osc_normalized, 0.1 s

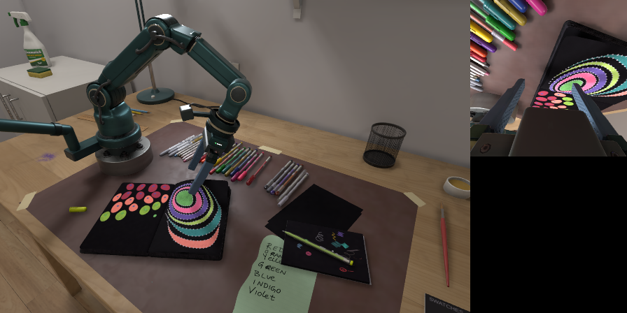R 253 10 42, -37 -32 -87, 68 -73 -3, 80. Camera 626 -341 434, -48 68 -56, 82 57 -2

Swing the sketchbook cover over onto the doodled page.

[-0.026, -0.034, 0.022, 0.125, -0.084, 0.068, -1.00]
